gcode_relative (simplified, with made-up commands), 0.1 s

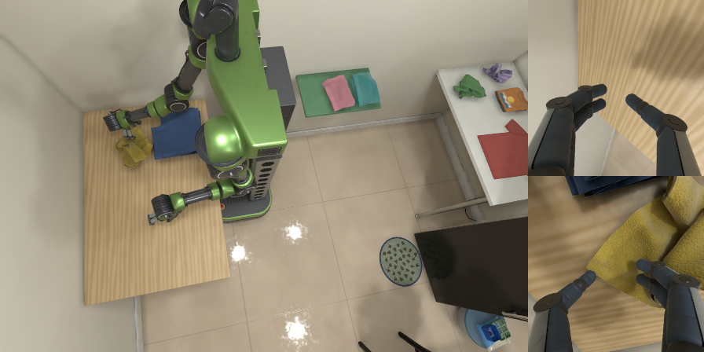R 561 -260 43, 1 3 -100, 18 98 4, 55, tips 0 -37 146, 12 36 146, -12 36 146. L 428 288 190, 61 9 -79, -78 -11 -61, 26, tips 0 22 145, 12 -21 147, -12 -21 146. Base. Camera 85 526 1524, -13 -27 -95, -98 18 9

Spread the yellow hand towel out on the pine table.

T1 G91 G1 X-0.2 Y-0.2 Z-6.1 A0.0 B0.0 C0.0 S55.8
T2 G91 G1 X0.0 Y0.0 Z0.0 A0.0 B0.0 C0.0 S26.6
